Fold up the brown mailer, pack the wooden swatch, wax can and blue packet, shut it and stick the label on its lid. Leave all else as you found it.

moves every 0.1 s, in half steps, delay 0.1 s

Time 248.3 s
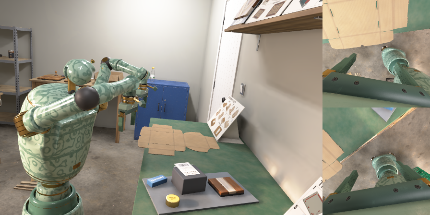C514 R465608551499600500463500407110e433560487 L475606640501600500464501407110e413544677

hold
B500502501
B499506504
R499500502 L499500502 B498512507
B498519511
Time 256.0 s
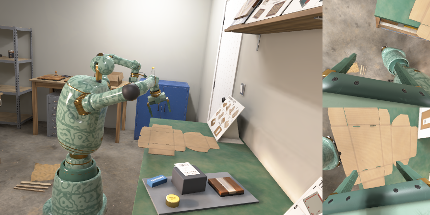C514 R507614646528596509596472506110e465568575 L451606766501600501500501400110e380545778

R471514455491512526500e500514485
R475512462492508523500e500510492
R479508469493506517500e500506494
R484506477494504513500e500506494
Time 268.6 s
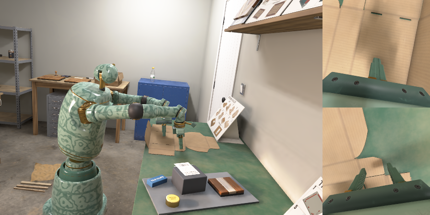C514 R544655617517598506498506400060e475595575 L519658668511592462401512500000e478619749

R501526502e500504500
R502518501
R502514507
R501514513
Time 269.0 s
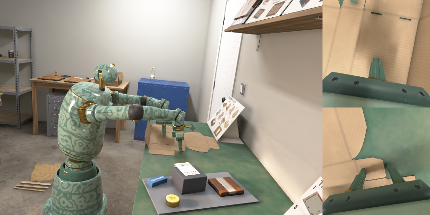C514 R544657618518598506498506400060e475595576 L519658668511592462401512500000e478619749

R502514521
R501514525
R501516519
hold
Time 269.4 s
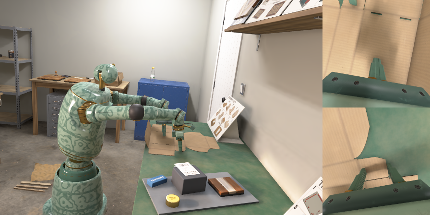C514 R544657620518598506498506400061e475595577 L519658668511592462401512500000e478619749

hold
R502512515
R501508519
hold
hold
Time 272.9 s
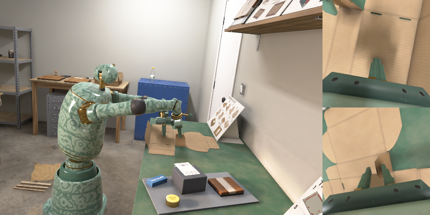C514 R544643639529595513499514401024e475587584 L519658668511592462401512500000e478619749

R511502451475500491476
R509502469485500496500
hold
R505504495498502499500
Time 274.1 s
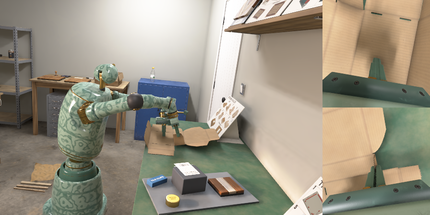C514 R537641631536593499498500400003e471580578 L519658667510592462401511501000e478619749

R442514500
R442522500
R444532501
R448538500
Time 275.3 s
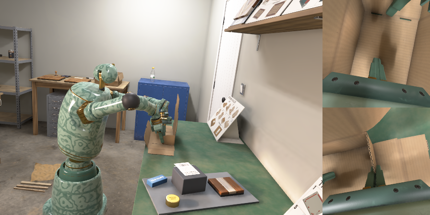C514 R516655632535594500499500400003e467579571 L519658667511592462401512501000e478619749

R507514498
hold
hold
R507518498
R507522498
R507524498
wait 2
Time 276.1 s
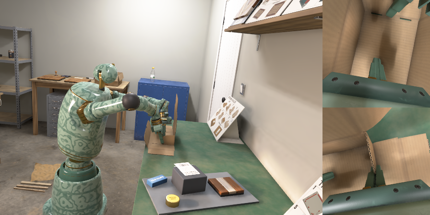C514 R516655632535594500499500400003e468580571 L519658667511592462401512500000e478619749

R505522497499500504490
R503524497 L501526498
L495492517
L493456542
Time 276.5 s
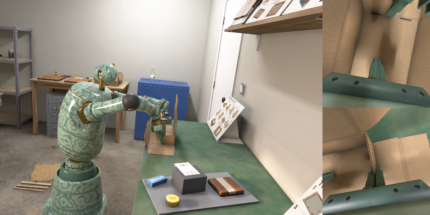C514 R516655632535594500499501400002e467580571 L519658668510592462401511501000e478619750

R503524497 L497436570495500503500
L505444588491500504500
L512460599488500505500
L515466604488502505500
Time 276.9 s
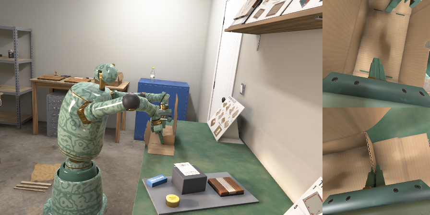C514 R516655632535594500499501400002e467580571 L518646686508590457400509500000e471614764

L517470604488502505500
L522472600490502506500
L545478583492500508500
L572484562493500509500
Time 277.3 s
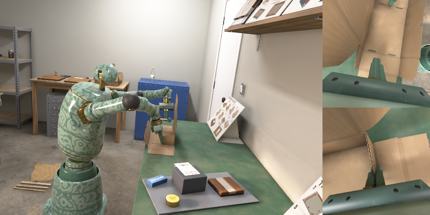C514 R516655632535594500499501400002e467580571 L523639707505586449400505500000e465613773

L594494534497500510500
L600504513500500508500
L568532496
L526560489
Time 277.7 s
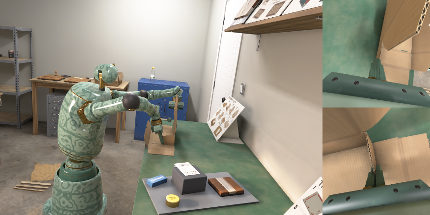C514 R516655632535594500499501400002e467580571 L540640712499585448400500501000e474611760

L491552489499498487500
L467524493499498473500
L449510490502498461500e437526591
L443510482510498457500
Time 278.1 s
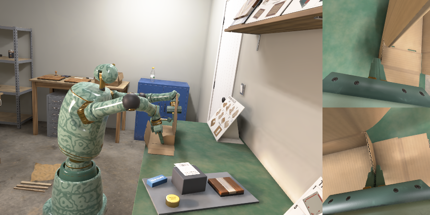C514 R516655632535594500499501400002e467580571 L534647710515584449402517499000e466619772

L443512467519496460500
L446512454525492461500
L459512439527490470500
L474510430529488479500
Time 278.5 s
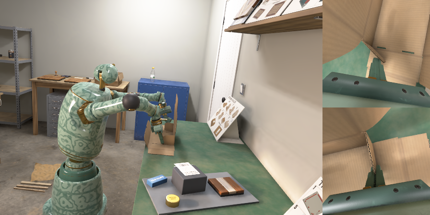C514 R516655632535594500499501400002e467580571 L523649701541584465410544500000e461619778

L490506431525488484500
L502506434520488489500
L516504434517490492500
L531502442517492492500
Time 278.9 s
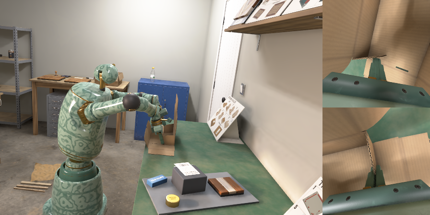C514 R516656632535594500499500400002e468580571 L523650687552584483415553500000e472615763

L546500453513492491500
L554496463508494492500
L516476488504498507500
L465452513497502524500
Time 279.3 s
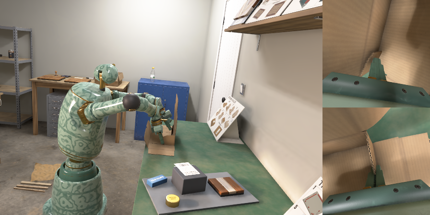C514 R516656632535594500499501400002e467580571 L530648680554584492416554500000e478612752

L439444533493504531500
L434452544493504531500
L430470551493504527500
L422488555494502521500
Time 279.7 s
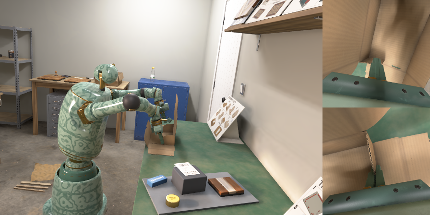C514 R516656632535594500499501400002e468580571 L516638688535592486407536500000e473603761

L418500556495502517500
L417502554497502518500
L417504554497502520500
L417504554497502518500
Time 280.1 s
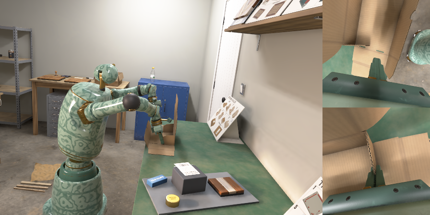C514 R516656632535594500499501400002e468580571 L498638699524595482403525500000e463602775

L416502556495502517500
L422504551495502517500
L454524531
L496546505500500506500
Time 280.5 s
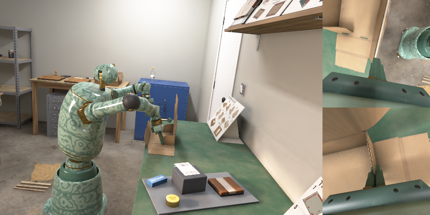C514 R516656632535594500499501400002e468580571 L484639709515597479401516500000e452603786

L519556493
L527556493
L548540501499500498500
L573522506500500494500
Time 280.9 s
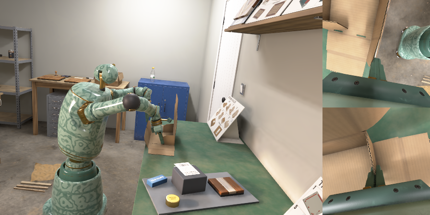C514 R516656632535594500498501400002e468580571 L490650708514597479401515500000e454610784

L584508496504500493500
L579504478507498496500
L568504459511498499500
L555502443513498499500
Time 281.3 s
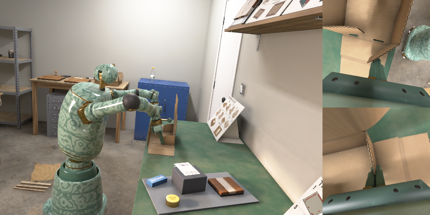C514 R516656632535594500498500400002e468580571 L506651704517597484401517501000e464610775

L535500433513496497500
L518500428513496497500
L498500431515498498500
L481500433516498500500
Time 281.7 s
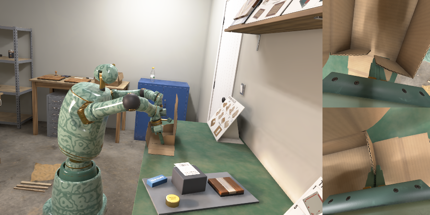C514 R516656632535594500498500400002e468580571 L510651690517598494402518501000e474605759

L456500440510498501500
L437498449
R501514498 L450474478500500500500
R501506498 L476444504501500502500
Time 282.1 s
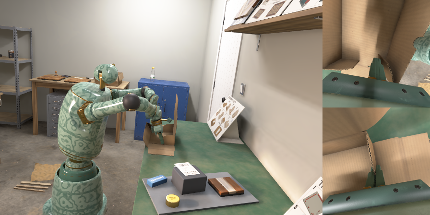C514 R516656632535594500499501400002e468580571 L500649680518598500402518500000e477598750

L498428522501500504500
L509430527500500508540e485466517
L536462535501500513540
L566498539500500516540
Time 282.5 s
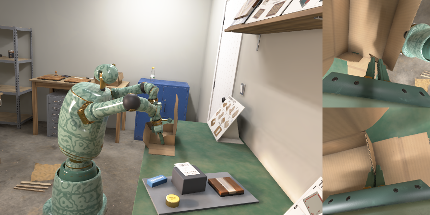C514 R516656631535594500499501400002e467580571 L502636685512599500401512500039e474591753

L582518541501500519526
L580520541501500519500
L553514527
L522506512499500502500
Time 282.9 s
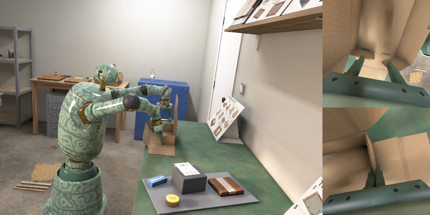C514 R516656631535594500499501400002e467580571 L517639693500600500400500500065e476596751

hold
hold
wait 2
L500502500
L502502499
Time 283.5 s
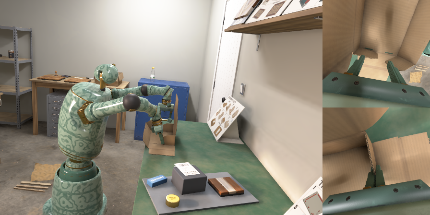C514 R516656631535594500499501400002e467580571 L518639694500600499400500500065e476596751

hold
hold
hold
R498512501 L450486507500506500500
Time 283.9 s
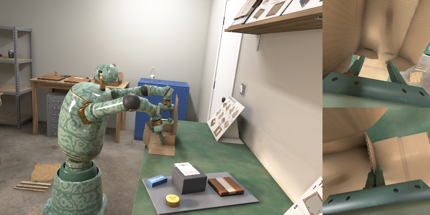C514 R516656631535594500499501400002e467580571 L518640693500600499400500500065e476597751

R498518501 L409476512500512500500
L430490512
L478512504
L509524498
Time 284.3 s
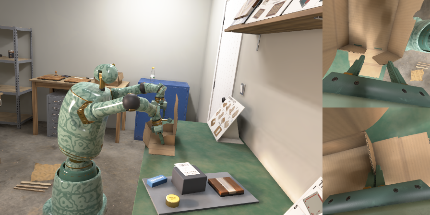C514 R516656631535594500499501400002e468580571 L506638695501600499400501506064e473594758

L521522500
L525524499
L527526499
L525528499
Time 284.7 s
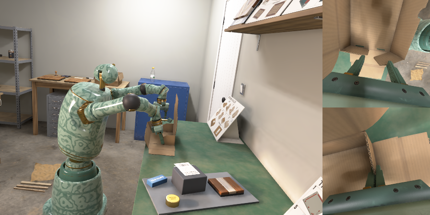C514 R516656631535594500499501400002e468580571 L510639695499600500400499506064e474596756

L523530498
L521532498
L520532495
L511530489501498498500
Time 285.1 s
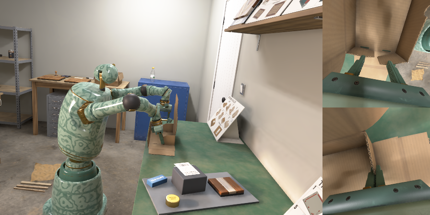C514 R516656631535594500499501400003e468580571 L516642695499600500400499506063e476598753

L503524482499494498500
L499522475498492499500
L498526468498492501500
L498528470498494501500
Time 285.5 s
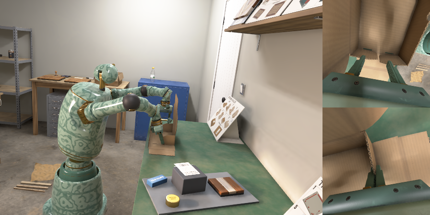C514 R516656632535594500499500400002e468580571 L516642693501600501400501500062e476598751

R500518500 L497532474
L498532479497502503500
hold
hold
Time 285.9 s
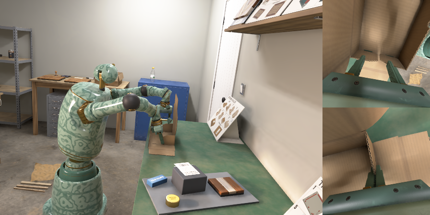C514 R516656632535594500499500400002e468580571 L516642692503600502400503497062e477597750

hold
L496530484
R501514498498498501523 L496530486
R501508498 L496530491
R502498499499500502500 L497532495
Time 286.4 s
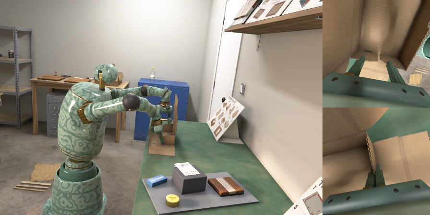C514 R516657631535594499499500400024e468580571 L516642690503600501400503497062e477597750

L498532499
R498478499499498502500
R486440492499496504500 L498532499498502506500
R476410483506496510500
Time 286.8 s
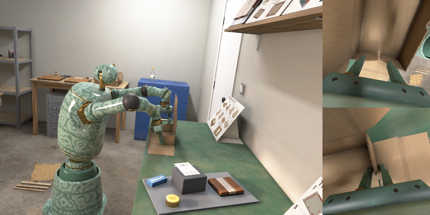C514 R515653631533594500500500400025e465577570 L516643690503600500400503498063e477598750

R470404475516498517500
R454424462523498521475
R430464454522498519500
R411494448520498518500
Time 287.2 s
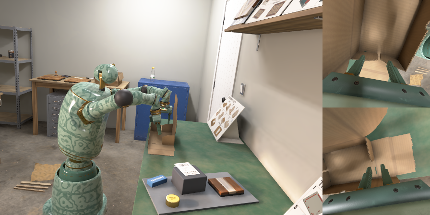C514 R506635624523597512502512401000e454575555 L516643690503600500400503498063e477598750

R402504448518498517500
R421516457515498514500
R459540482510500509500
R489560501
